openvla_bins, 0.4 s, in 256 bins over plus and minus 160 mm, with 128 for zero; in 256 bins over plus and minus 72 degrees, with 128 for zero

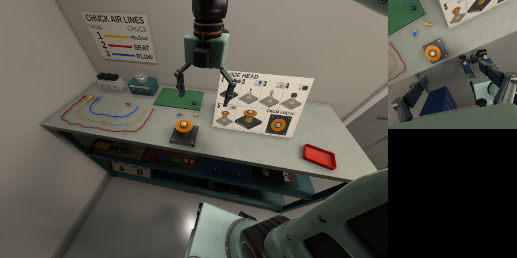R 31 -98 437, 0 65 76, 94 26 -22, 138. Base. Camera 567, 0 -65 -76

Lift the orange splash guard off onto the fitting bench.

128 128 128 128 128 128 255 139 165 128
